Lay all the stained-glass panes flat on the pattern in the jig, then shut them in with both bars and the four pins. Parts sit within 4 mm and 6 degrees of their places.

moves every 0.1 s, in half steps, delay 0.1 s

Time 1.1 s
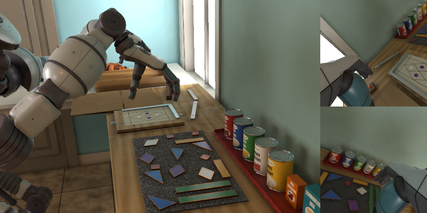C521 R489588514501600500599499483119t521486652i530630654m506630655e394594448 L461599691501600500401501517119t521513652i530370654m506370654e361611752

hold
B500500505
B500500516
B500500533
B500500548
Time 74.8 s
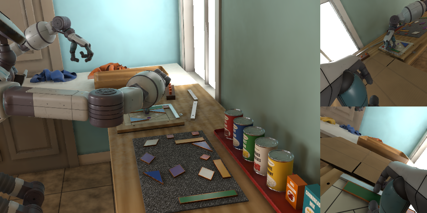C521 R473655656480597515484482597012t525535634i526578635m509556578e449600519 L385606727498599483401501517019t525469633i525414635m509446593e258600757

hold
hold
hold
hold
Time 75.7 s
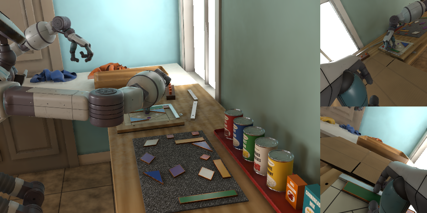C521 R473656656480597515485482597012t524534634i526578636m509556578e449600520 L384606727498599483401501517019t525469633i525414635m509446593e258600757

Rt500498500i499504500m500499503
R500492500t500495500i499507500m500499507
R500484497t500497499m500501509e500488497
R507470487t500499499m500500508e499478490
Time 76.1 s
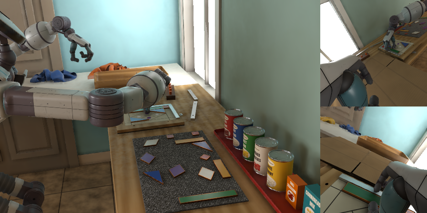C521 R473655656480597515485482597018t524531634i525584636m509554583e449599519 L384606727498599483401501517019t525469633i525414635m509446593e258600757

R516464470m500500507e497478480
R533474442497500500500m500499505e492486463
R547490414494500500500m500500504e489494455
R557496398494500500500e486496449
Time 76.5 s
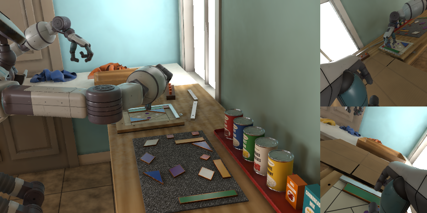C521 R477649648481597513485484597019t524531633i525586636m509554591e448596512 L384606727498599483401501517019t525469633i525414635m509446593e258600757

R560500393494500500500e483496446
R560500390493502499500e483496449
R560498390492502500500e485494456
R558500391492500500500e486494463
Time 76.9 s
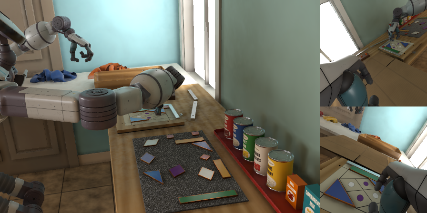C521 R490649624481598510485488598019t524531633i525586636m509555593e444595501 L384606727498599483401501517019t525469633i525414635m509446593e258599757

R560500393493500499500e487494467
R561500391493500499500e489494472
R561500391493500499500e489494474
R561502391493500499500e492494480
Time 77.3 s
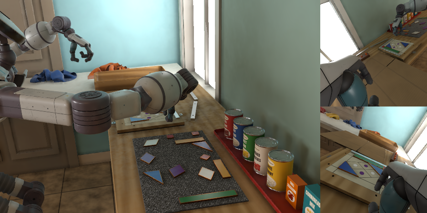C521 R503648601482598505486492599019t524531633i525586636m509555593e441595494 L384606727498599483401501517019t525469633i525414635m509446593e258600757

R560502393492502500500e496494487
R558506394492502500500e499498493
R556514400492500497500e501502499
R544530422493500499500e501508504
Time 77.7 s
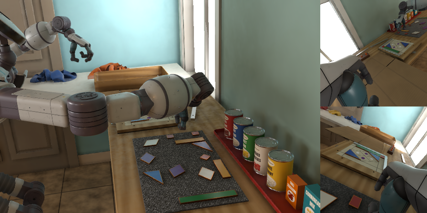C521 R515649578482598501486496599019t524531633i525586636m509555593e440595491 L384606727498599483401501517019t525469633i525414635m509446593e258600757

R530544448e501514507
R514542475
R506526492
R500512500
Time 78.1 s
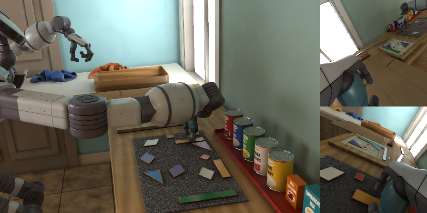C521 R521657568482598499487498599019t524531633i525586636m509555593e440597492 L385606727498599483401501517019t525469633i525414635m509446593e258599757

R500502500499500499500
R500500500
hold
hold
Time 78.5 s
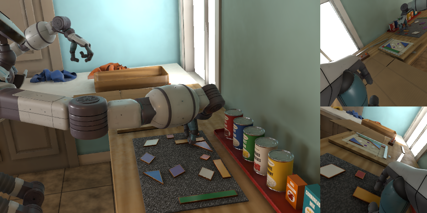C521 R521657568483599499486499599019t524531633i525586636m509555593e440598492 L384606727498599483401501517019t525469633i525414635m509446593e258599757

hold
R500506500t500503500i501496499
R500512500t500505500i501494499
R500510500497500500500i501495500
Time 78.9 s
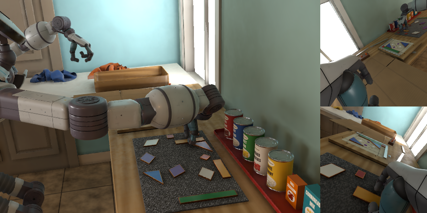C521 R521659568483599499486499599015t524533633i526583635m509555593e440598493 L384606727498599483401501517019t525469633i525414635m509446593e258599757

R500504500i500495500
R500500503500500500500i500496500
Rt500501500i501495500
R500500500t500501499i501497499m500500499
Rt500506497i501493496m500499496
